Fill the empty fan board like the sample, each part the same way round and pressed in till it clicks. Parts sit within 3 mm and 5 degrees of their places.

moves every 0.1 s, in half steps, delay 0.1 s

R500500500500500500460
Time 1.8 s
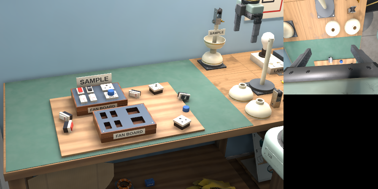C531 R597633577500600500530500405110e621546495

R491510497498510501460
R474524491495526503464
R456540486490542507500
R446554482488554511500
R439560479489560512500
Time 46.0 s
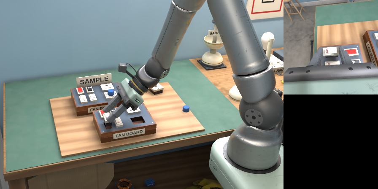C531 R472675502429567477470500595045e544555488

hold
hold
R500508500
R500518500
R500520500
R502516499
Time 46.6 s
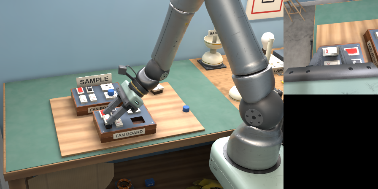C531 R472678502429567477470500595045e542557489

R502510499
hold
hold
R500512500
R500520500
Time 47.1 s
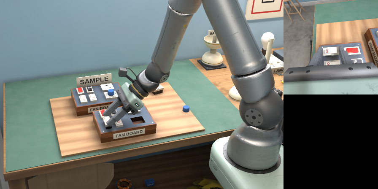C531 R472679502429566477470500595045e541558490

R499524498501500497500
R497522499501500494500
R496528498502500492500
R493532497
hold
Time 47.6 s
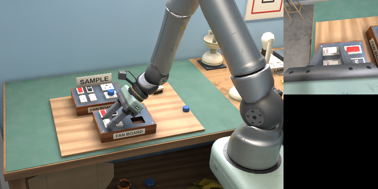C531 R471682502430568478469500595045e539559491

R496522498501500494500
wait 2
R497512499501500497500
R500502500500500500500
R500498500
hold
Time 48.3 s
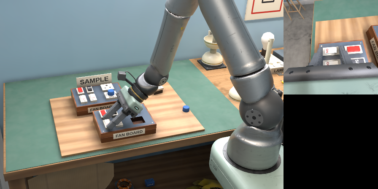C531 R471682502430568478469500595045e539559491

hold
R500498500500500500510
R500498500500500500508
hold
R500500500
hold
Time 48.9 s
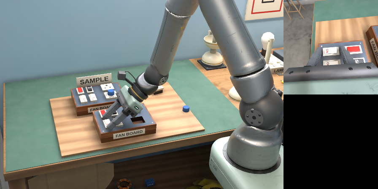C531 R471682502430568478469500595053e539559491

hold
R501470502
R506442508501500497510
R526446541504496488500
R546470577508494477500
R557492597511492470500
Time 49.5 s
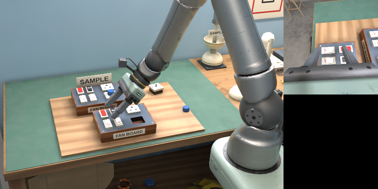C531 R475672509435573478468500595063e547554487

R561506602512492468500
R562514603512492468500
R563516602513492469500
R563514602513492469500
R563514605514492468500
